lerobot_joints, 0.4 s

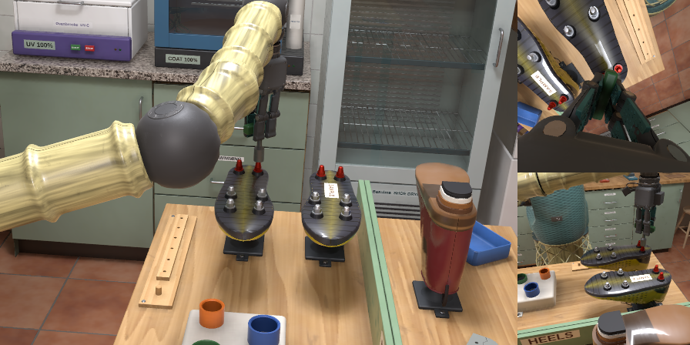R joints 106 -5 97 75 -77 -100 -141, 667 323 248, 1 0 -100, -67 74 0, 15. Torso joints 476. Camera 685 -1071 763, -1 92 -40, 100 3 5
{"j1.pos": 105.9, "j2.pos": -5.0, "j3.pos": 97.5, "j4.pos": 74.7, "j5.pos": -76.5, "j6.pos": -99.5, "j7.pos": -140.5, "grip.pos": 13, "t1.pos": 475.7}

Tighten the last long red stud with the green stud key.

{"j1.pos": 104.7, "j2.pos": -4.8, "j3.pos": 96.7, "j4.pos": 75.6, "j5.pos": -77.2, "j6.pos": -98.4, "j7.pos": -147.2, "grip.pos": 0, "t1.pos": 475.8}
